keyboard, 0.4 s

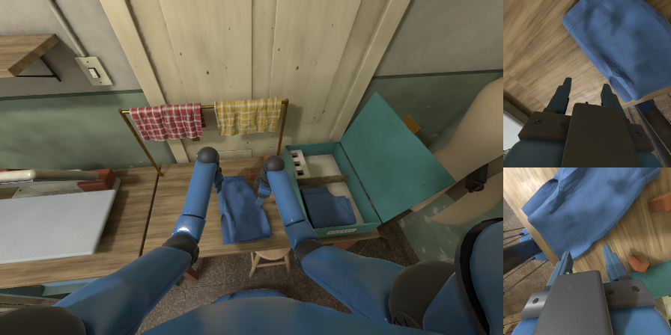R 40 781 433, -19 98 -3, 19 6 98, 59. L -175 757 474, -9 99 8, 77 12 -63, 58. Base. Head -6 53. Camera 929, 0 79 61, 100 0 0

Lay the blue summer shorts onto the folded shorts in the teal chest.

R> a8 f25 w5 i1 q7 l3 z5 L> d19 f30 s15 k1 e14 l3 z7
